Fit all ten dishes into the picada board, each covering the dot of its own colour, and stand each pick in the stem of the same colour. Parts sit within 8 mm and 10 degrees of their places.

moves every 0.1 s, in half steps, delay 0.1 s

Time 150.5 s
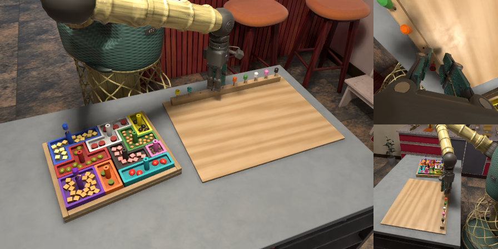C544 R528670484502600499454500411021e437568419

hold
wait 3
R501486502
R501468502
R500444500e481478506
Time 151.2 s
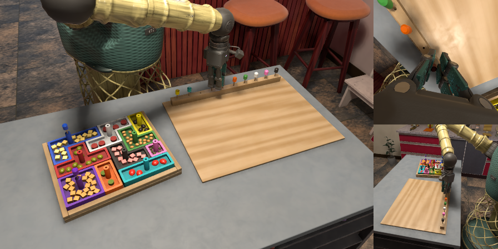C544 R528669484502600499454500411014e437567419

R499428496e472476505
R485428484e457478500
R467438470e437484493
R442452448500502500500e407496483
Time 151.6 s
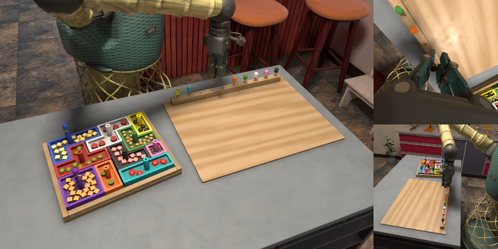C544 R526655483502600499454500411014e430562420

R422464428501504502500e382510478
R406476415501504502500e366524476
R399484409499506503500e361534480
R399492409499506503500e360544485
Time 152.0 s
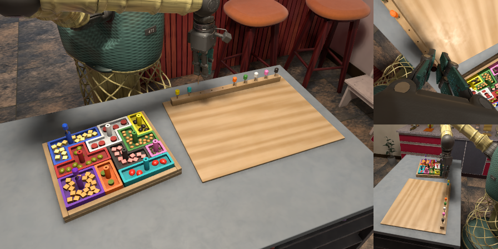C544 R511647469502600500452501412014e406564415

R401496408499506503500e361552491
R398500407499508503500e364558498
R398500407499508503500e369564505
R398502407500506504500e373570510
